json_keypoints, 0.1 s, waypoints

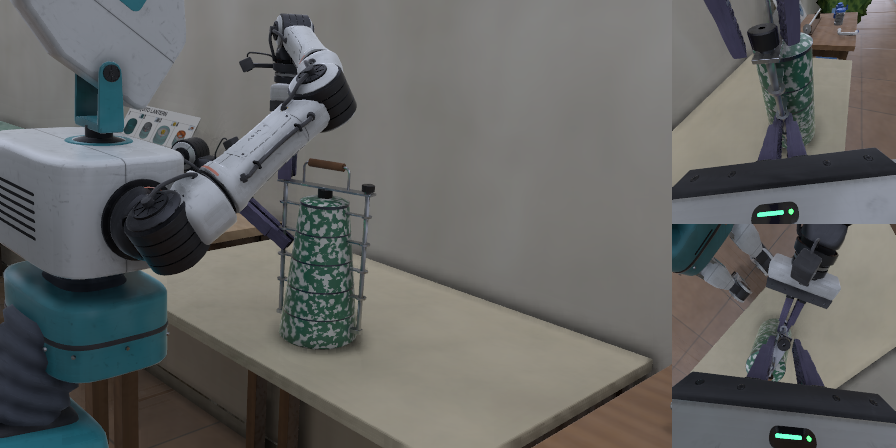R 450 2 313, 0 0 -100, 79 61 0, 33. L 450 0 176, 38 -73 -57, -89 -46 0, 8. Base. Camera -464 -1113 588, 66 70 -25, 74 -67 6
{"right": {"points": [449.8, 1.3, 432.8, 429.0, -14.6, 312.8, 470.5, 17.7, 312.9]}, "left": {"points": [404.2, 87.7, 244.1, 437.3, -6.4, 175.8, 462.4, 6.6, 175.9]}, "base": [0.0, 0.0, 0.000]}

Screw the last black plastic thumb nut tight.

{"right": {"points": [448.9, 1.4, 433.2, 431.0, -17.6, 313.1, 466.4, 21.2, 313.2]}, "left": {"points": [403.7, 87.8, 244.0, 440.6, -4.5, 175.9, 458.5, 4.8, 176.1]}, "base": [0.0, 0.0, 0.001]}
